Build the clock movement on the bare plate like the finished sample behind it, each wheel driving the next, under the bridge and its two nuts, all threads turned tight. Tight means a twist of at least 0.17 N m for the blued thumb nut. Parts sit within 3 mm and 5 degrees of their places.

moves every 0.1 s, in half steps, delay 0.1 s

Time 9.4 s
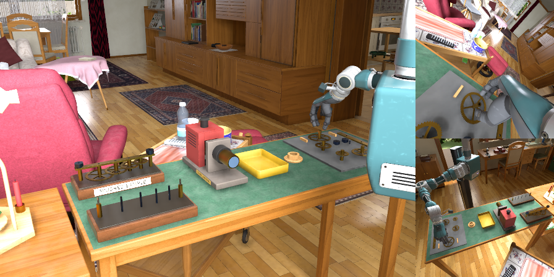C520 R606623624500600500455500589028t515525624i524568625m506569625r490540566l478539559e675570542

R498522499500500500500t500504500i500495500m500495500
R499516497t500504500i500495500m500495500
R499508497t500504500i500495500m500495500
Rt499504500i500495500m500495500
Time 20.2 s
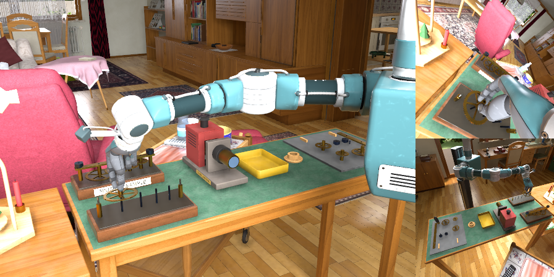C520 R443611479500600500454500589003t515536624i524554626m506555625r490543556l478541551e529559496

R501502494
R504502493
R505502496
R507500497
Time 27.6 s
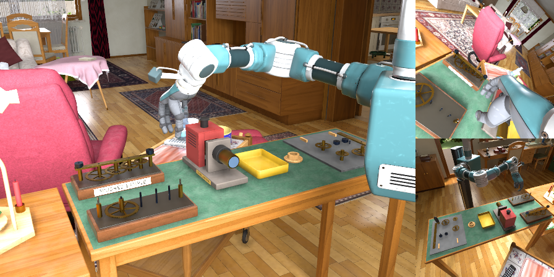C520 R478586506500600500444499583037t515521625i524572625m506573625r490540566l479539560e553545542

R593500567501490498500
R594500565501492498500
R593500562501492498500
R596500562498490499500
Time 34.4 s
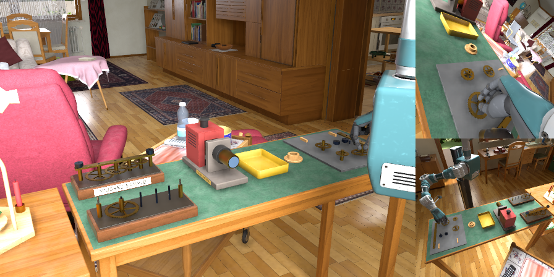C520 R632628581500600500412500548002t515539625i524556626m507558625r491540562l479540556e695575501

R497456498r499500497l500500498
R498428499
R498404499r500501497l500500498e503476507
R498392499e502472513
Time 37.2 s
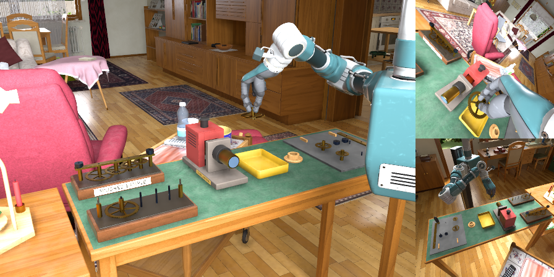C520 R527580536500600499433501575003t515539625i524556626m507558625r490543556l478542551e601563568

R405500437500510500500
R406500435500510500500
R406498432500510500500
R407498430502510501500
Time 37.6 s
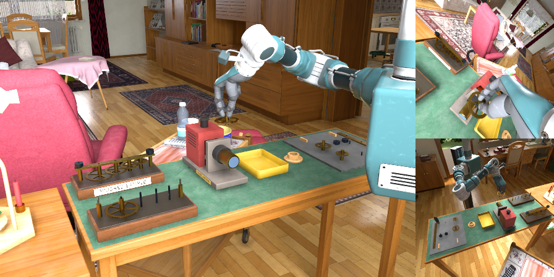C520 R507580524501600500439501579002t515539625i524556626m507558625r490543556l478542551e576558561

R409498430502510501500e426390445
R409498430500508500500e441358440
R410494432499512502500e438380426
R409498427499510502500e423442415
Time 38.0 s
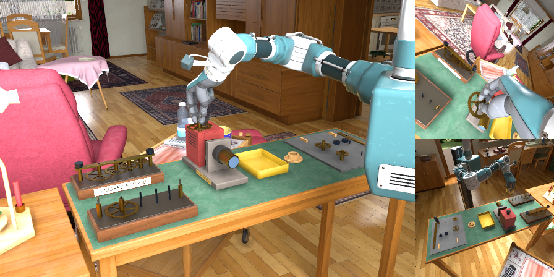C520 R490580512501600500443500582002t515539625i524556626m507558625r490543556l478542551e564543552

R409500427499510502500e421478411
R410500425499510502500e423496408
R413510425499510502500
R414524426501508503500
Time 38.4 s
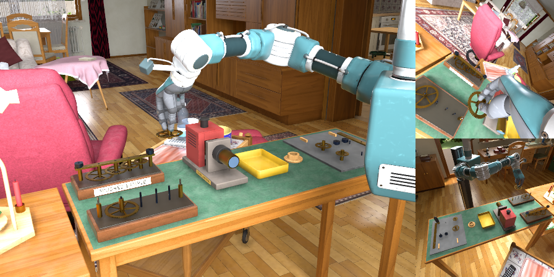C520 R469581496501600500450501587003t515539625i524556626m507558625r490543556l478542551e545536528

R423548434501508503500
R437574447
R459594463499504502500
R479600480
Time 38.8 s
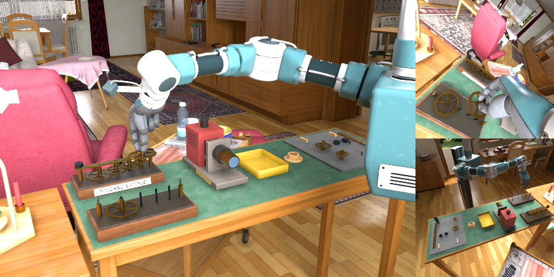C520 R456594485500600500454500589003t515539625i524556626m507558625r490543556l478542551e535545512

R494586491
R501560498500500500500e494554499
R503532499e497538501
Re499524502
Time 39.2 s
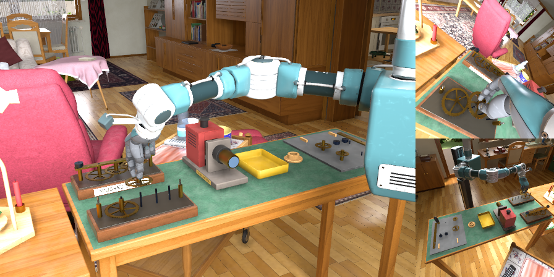C520 R455607484501600500455500589003t515539625i524556626m507558625r490543556l478542551e533553511

hold
hold
hold
hold
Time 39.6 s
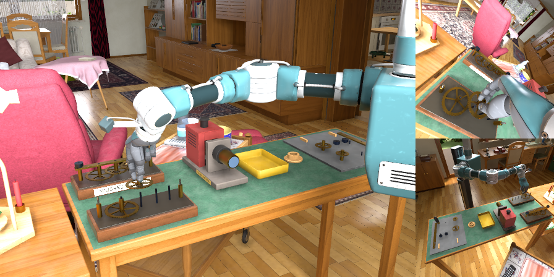C520 R455608484500600500455500589002t515539625i524556626m507558625r490543556l478542551e533556512

R501498498
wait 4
R507498497
hold
hold
hold
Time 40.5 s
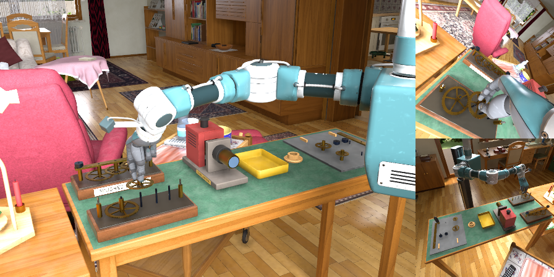C520 R455608484500600500455500589002t515539625i524556626m507558625r490543556l478542551e533556512

R501502498
R501504498
R501508498
R501506498
R503506499
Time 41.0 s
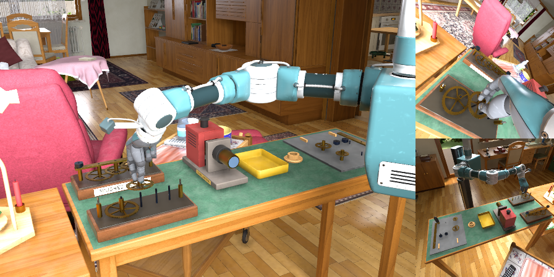C520 R455609484500600500455500589002t515539625i524556626m507558625r490543556l478542551e533556512

R503508499
R503510499
R501512498
R501512498
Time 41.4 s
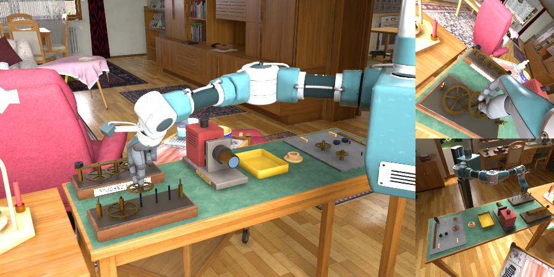C520 R455611484500600500455500589002t515539625i524556626m507558625r490543556l478542551e533557512

R501498498
hold
hold
hold
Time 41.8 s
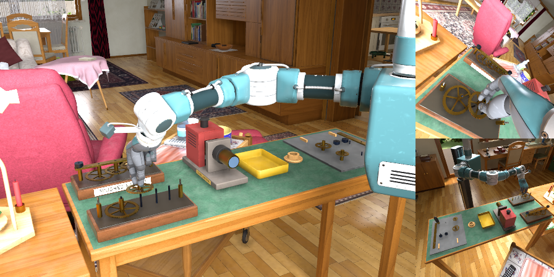C520 R455611484500600500455500589002t515539625i524555626m507558625r490543556l478542551e533557512

hold
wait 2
R502500501
hold
R500502500
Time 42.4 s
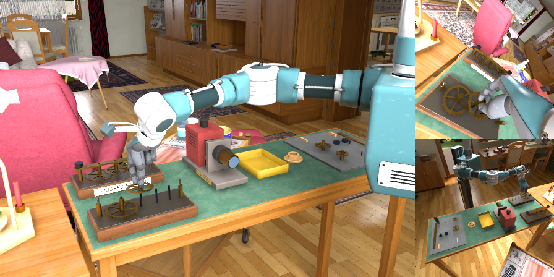C520 R455611484500600500455500589002t515539625i524555626m507558625r490543556l478542551e533557512

R498502496
R499502494
R503500492
R506500494
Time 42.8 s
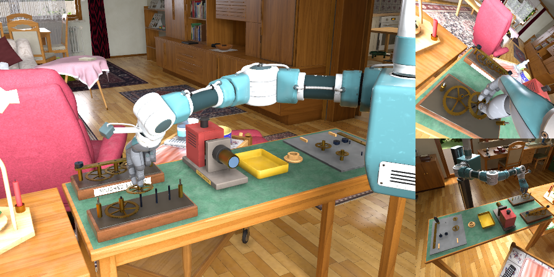C520 R455611484501600500455500589002t515539625i524556626m507558625r490543556l478542551e533558512

R508500495
R507502500
R505502503
R504502505
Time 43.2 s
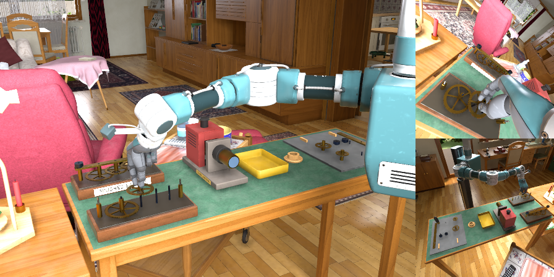C520 R456612483500600500455500589002t515539625i524555626m507558625r490543556l478542551e533558512

R501500506
R498500503
R496500502t502509497i499495498m499495498l500500499
R499502497
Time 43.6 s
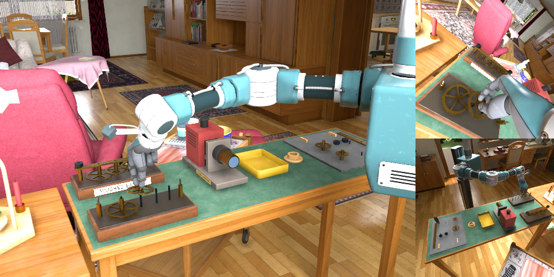C520 R455612484500600500455500589003t515539625i524555626m507558625r490543556l478542551e533558512

R503502495
hold
hold
hold
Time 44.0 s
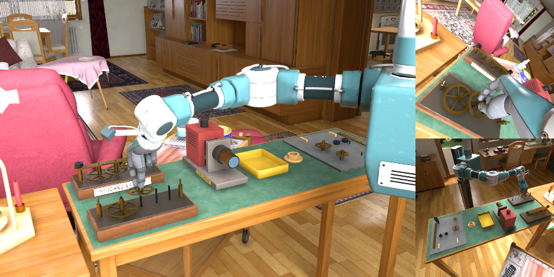C520 R455613484500600500455500589002t516540624i524555625m506558625r490543556l478542551e533559512

R501500498
R501504498
R502510497
R504512498t500508497m500496498
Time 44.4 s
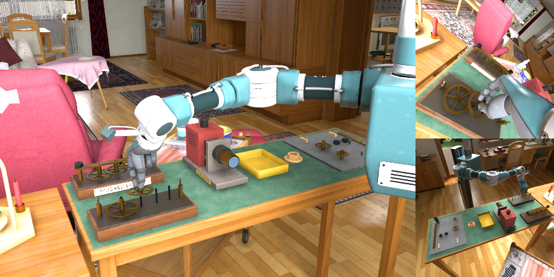C520 R455613484500600500455500589002t516540624i524555625m506558625r490543556l478542551e533559512

R503512499
R502512501
R503512499
R503514499
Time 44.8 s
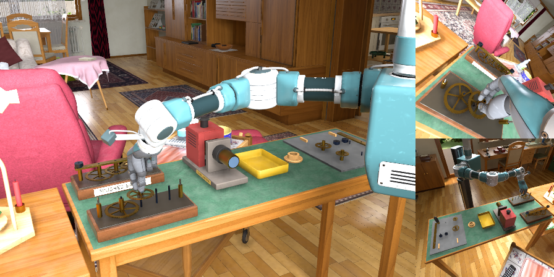C520 R455615483500600500455500589002t516539624i524555625m506557624r490543556l478542551e533560512

R503512499
R502512501
R502510501
R502512501t499509497m500498499
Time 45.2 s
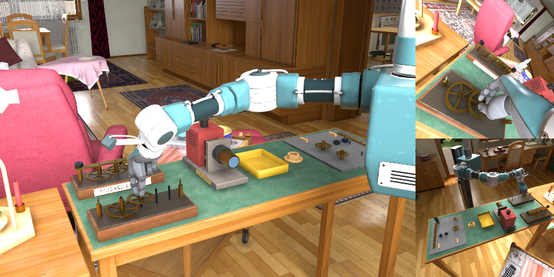C520 R455618483500600500454500589002t516539624i524555625m506557624r490543556l478542551e533562512

R503512502
R503512502
R503510502
R502512501
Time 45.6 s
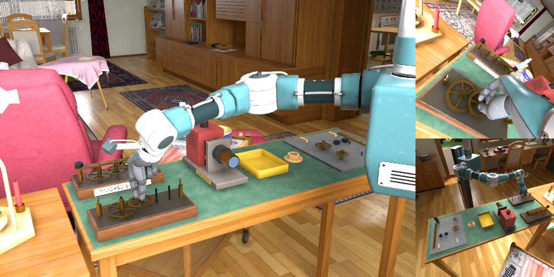C520 R455621483500600500454500589002t515539624i524555625m506557624r490543556l478542551e533563512

R502510501
R503498499
R502496501
hold
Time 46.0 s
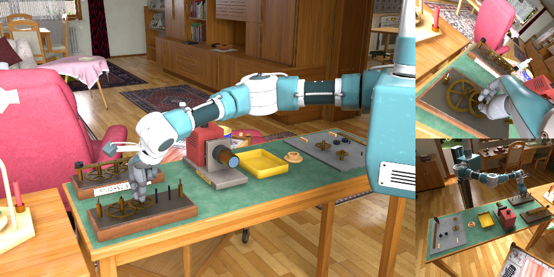C520 R455621483500600500455500589002t515539624i524555625m506557624r490543556l478542551e533564511

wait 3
R503498502t500507498i499497499m500498500
Rt500503500i500499500m500499500
Rt500499500i500501500m500501500
Rt500499500i500501500
Rt500499500i500502500m500502500
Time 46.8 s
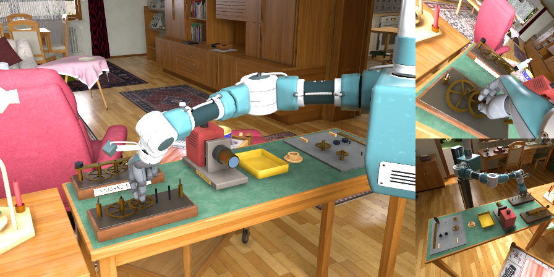C520 R455621483500600500455500589004t515538625i524556626m506557625r490543556l478542551e533564511

Rt500498500i500502500m500503500
Rt500494499i500506499m500506500r500500501l500500501
Rt500493499i500506500r500500503l500499503
Rt500495499r500499504l501497504
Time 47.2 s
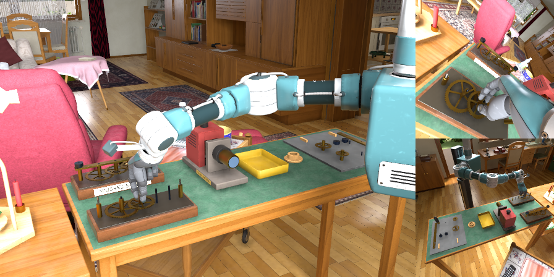C520 R456621484500600500455500589013t515533625i524560625m506562624r490543556l478542551e533564512

R501500498t500498500m501500501r500498507l500499504
Rm501500501l500500502
Rr499500503l500500502
Rr500500502
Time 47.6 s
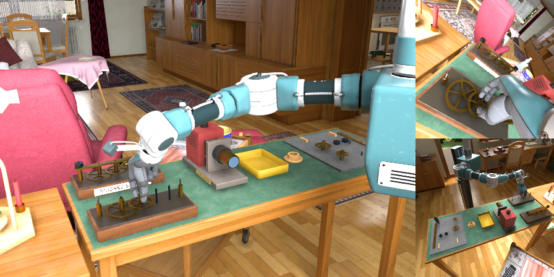C520 R456621484500600500455500589019t515530624i524563625m507564625r490540563l478540555e533564512

Rr500500502l501500502
hold
Rl501500502
R501492498t500495500i500505500m500505500l500500502
R501480498t500491500i500509500m500509500
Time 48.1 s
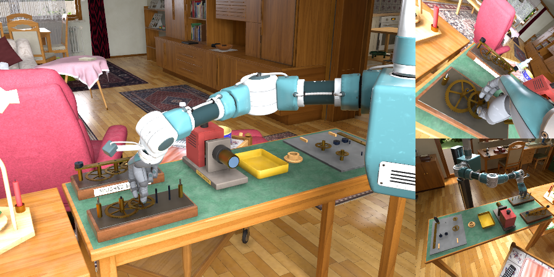C520 R455621484500600500455500589021t515529624i524564626m507565625r490541566l479540558e533564512

R503456499l500500501
R503430499
R506406501
R510394506500498500500e506440513
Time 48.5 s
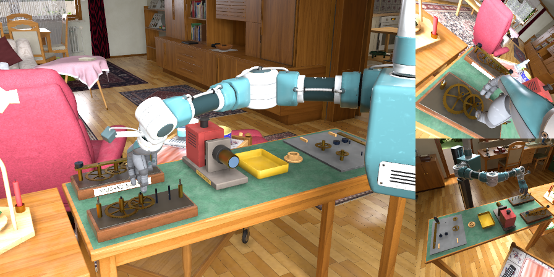C520 R456611484500600500455500589036t515521624i524572626m507572625r490541566l479540559e533560512

R524394518500494500500
R544404532500488500500
R563424546500482500500
R579448558500478500500
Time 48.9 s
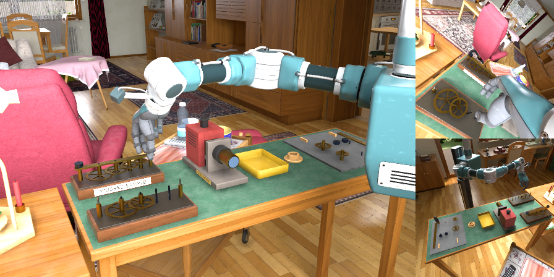C520 R462591488500600500449500586037t515521624i524572626m507573625r490541566l479539559e537549519

R588472564501474498500e569488604
R593490567501472498500e581496604
R593498567498472499500e592504602
R593500567498474499500
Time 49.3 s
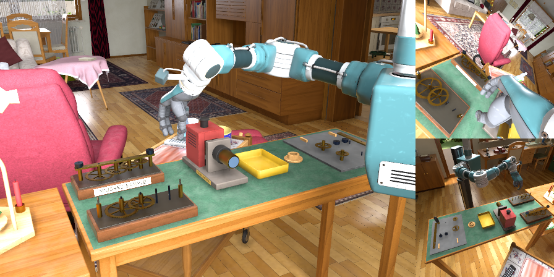C520 R479586502500600501435499576037t515521624i524572626m507573625r490541566l479539559e550546540

R593500567499474497500
R593500567501474498500
R593500567500472500500
R591500566500472500500e631510558
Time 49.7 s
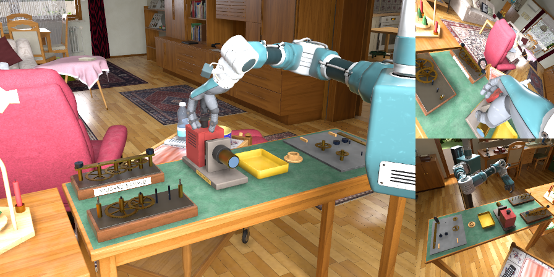C520 R500586517500600500420500560037t515521624i524572626m507573625r490541566l479539559e578549561

R591500566500474500500
R591498566500474500500
R593500567499474497500
R590500568501474498500
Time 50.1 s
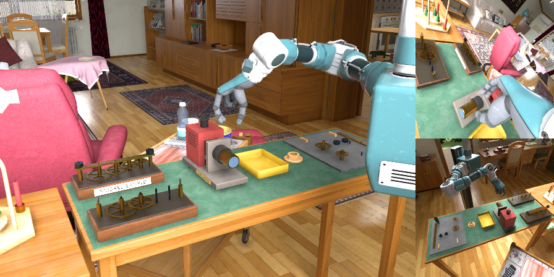C520 R519586531500600500410500544037t515521624i524572626m507573625r490541566l479539559e607552569

R591498566500472500500
R591500566500472500500
R591498566500474500500
R590498568500474500500
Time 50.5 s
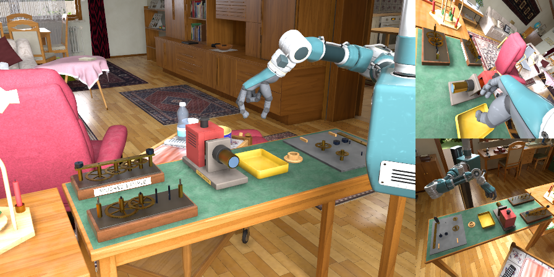C520 R538586545500600500404500526037t515521624i524572626m507573625r490541566l479539559e637556566

R590498568500474500500
R592498569500472500500
R590498568500472500500e593512449
R590500568500472500500
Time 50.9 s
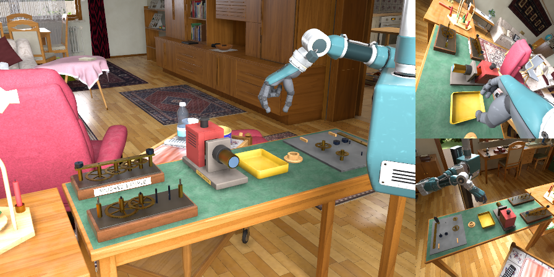C520 R556586559500600500400500508037t515521624i524572626m507573625r490541566l479539559e660557556

R590500568500472500500
R592498569501472498500e549514460
R593500567501474498500e535514470
R590500568501474498500e526514476
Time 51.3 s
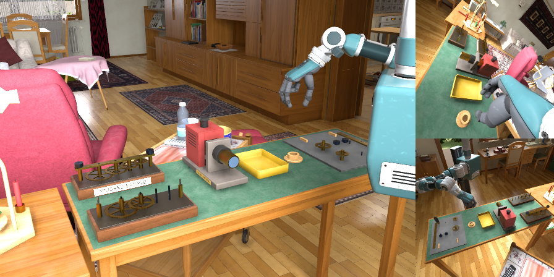C520 R575586573500600500401500489037t515521624i524572626m507573625r490541566l479539559e670560548

R590504568500472500500e517510484
R590510568502472501500
R587528565501474498500
R576552556501476498500
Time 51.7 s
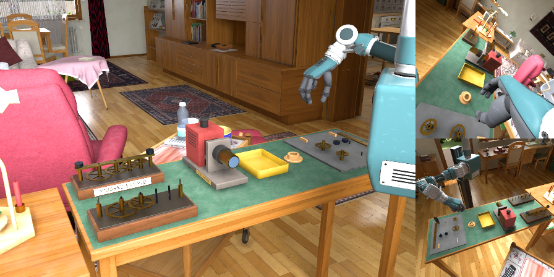C520 R593588587499600499404499471037t515521624i524572626m507573625r490541566l479539559e673561545

R558578543501482498500
R539598529501488498500
R521606515e502508497
R507604504e501508498
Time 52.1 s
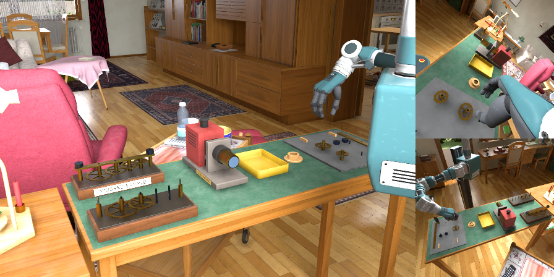C520 R602607594500600499408500461037t515521624i524572626m507573625r490541566l479539559e674562544

R501588498e496510502
R499562497
R498534499
R499516497502500501500
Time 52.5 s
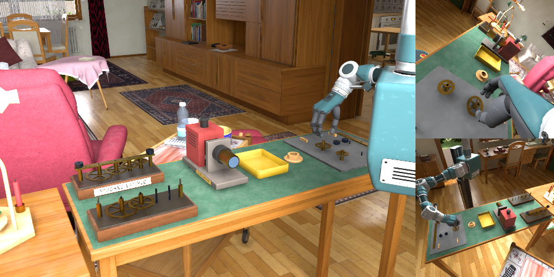C520 R603621594500600499408500461037t515521624i524572626m507573625r490541566l479539559e674563544

R499502497
hold
hold
hold
hold
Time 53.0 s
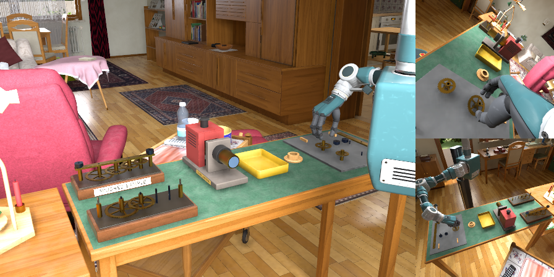C520 R603621594500600500408500461037t515521624i524572626m507573625r490541566l479539559e674563544

hold
R497498498
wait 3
R497506498t500503500i499497500m500497500e498516503
R495514497t500505500i499494500m500495500
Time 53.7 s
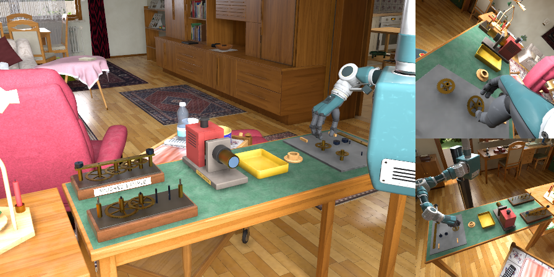C520 R602621594500600500408500461037t515521624i524572626m507573625r490541566l479539559e674563544

R495522497500498500500t500505500m500495500
R497522498t500505500i500494500m500495500
R498522499t500504500i500495500m500495500
R498516499t500504500i500494500m500495500
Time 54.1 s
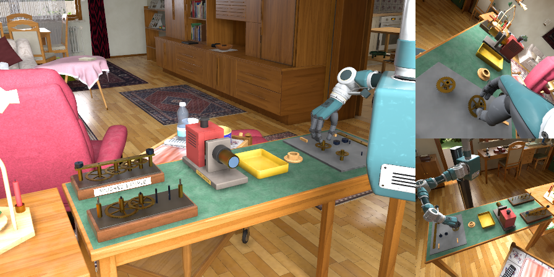C520 R601626594500600500408500461024t515527624i523565626m507566625r490541566l479539559e673565545

R499508497t500504500i500494500m500495500
Rt500504500i500494500m500495500
Rt500504500i500494500m500494500
Rt500504500i500494500m500494500
